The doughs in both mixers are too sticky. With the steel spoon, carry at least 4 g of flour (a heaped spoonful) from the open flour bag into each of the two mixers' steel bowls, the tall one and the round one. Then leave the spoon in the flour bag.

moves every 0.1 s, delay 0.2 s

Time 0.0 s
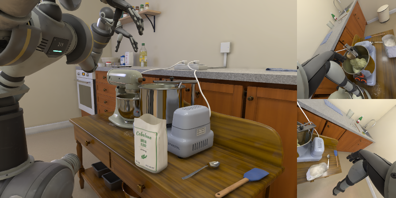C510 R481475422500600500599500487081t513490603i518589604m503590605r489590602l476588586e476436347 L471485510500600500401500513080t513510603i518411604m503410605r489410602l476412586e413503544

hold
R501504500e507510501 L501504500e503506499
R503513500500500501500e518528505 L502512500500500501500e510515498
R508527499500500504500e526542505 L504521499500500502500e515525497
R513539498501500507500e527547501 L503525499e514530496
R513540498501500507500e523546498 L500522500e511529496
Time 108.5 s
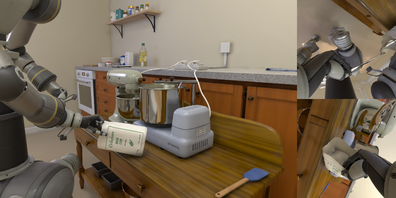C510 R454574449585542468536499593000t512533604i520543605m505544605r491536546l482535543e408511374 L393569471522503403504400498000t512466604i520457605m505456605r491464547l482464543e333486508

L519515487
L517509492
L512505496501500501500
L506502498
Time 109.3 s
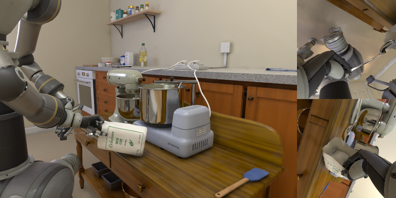C510 R454574449585542468536499593000t512533604i520543605m505544605r491536546l482535543e408511374 L402579464518504402504400497000t512466604i520457605m505456605r491464547l482464543e341495506

L511503499500500501500
L518506498500501502500
L524508498500502502500
L528509498500503502500
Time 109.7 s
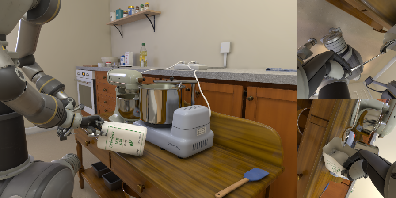C510 R454574449585542468536499593000t512533604i520543605m505544605r491536546l482535543e408511374 L405579464518504402505400497000t512466604i520457605m505456605r491464547l482464543e345497507

L528508497500503502500
L526506497500502502500
L524505498501501502500
L521503498501501502500
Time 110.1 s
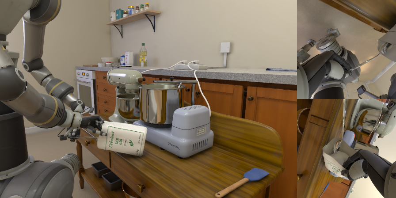C510 R454574449585542468536499593000t512533604i520543605m505544605r491536546l482535543e408511374 L417583462514504401508400497000t512466604i520457605m505456605r491464547l482464543e356503508

L520502498500500502500
L520501498500500502500
L520501497500500502500
L520502498
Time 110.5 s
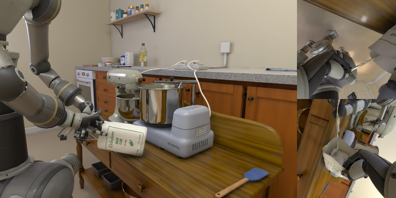C510 R454574449585542468536499593000t512533604i520543605m505544605r491536546l482535543e408511374 L426584462513505401511401496000t512466604i520457605m505456605r491464547l482464543e364506508

L519502498500500501500
L519501498501500502500e515506495
L520501497501500502500
L519501497t505480492m500506496
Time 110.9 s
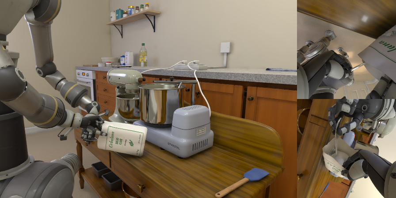C510 R454574449585542468536499593000t512533604i520543605m505544605r491536546l482535543e408511374 L434585461513505401513401496000t512466604i520457605m505456605r491464547l482464543e371508506

L516501498500500501500
L510501500
L503501500
L496500500500500498500
